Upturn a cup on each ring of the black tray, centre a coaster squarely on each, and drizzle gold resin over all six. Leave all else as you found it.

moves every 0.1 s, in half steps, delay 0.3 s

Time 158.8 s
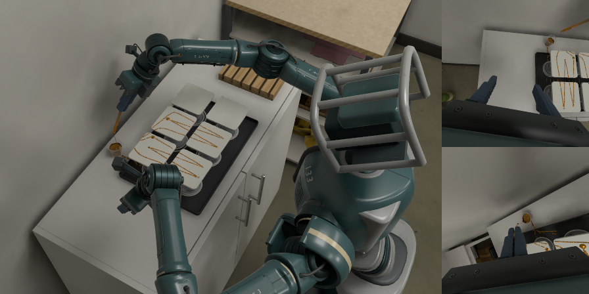C553 R437754476447583479556552564001e538726498 L453756406461586532563500578076e492716316

R573502549e565496570
R570502572
R568502580
R568502583
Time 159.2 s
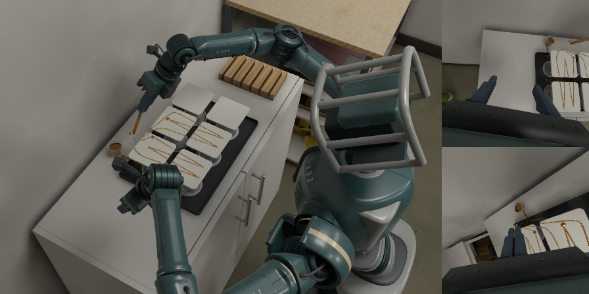C553 R453754475447582480556552564001e549724512 L453756406461586532563500578076e492716316

R567502581
R568500583
R567500581
R568500583
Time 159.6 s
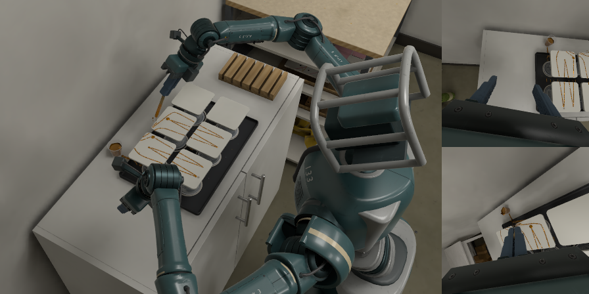C553 R467754492447582479556552564001e564725525 L453756406461586532563500578076e492716316

R576502550
R590502501
R600500464
R603498453e586496513
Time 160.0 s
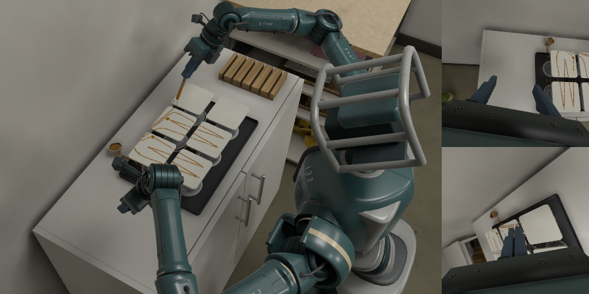C553 R480754507447582479556552564001e580729534 L453756406461586532563500578076e492716316

R604498452
R603498453
R604500455
R605500454
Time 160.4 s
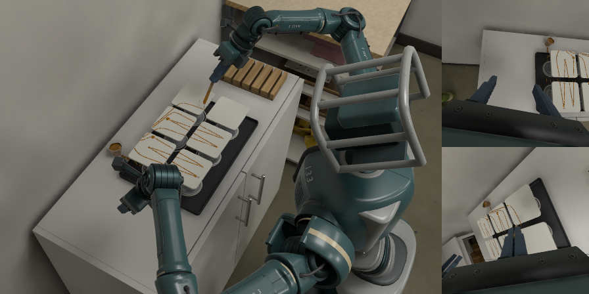C553 R503754502447582480556552565001e598730538 L453756406461587532563500578076e492716316

R556500480
R474498523
R419502555
R405502563
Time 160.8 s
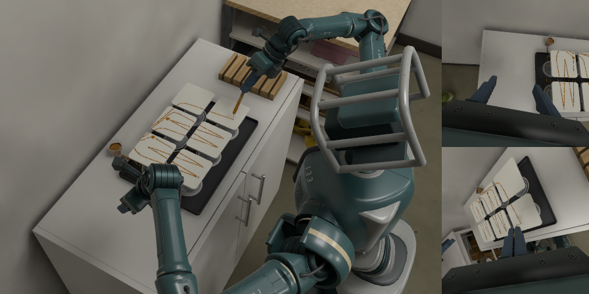C553 R524754493447583480556552565001e615731538 L453755406461586532563500578076e492716316

R406500565e432492500
R404500565e427490496
R404500565e425492493
R405502563e424494488
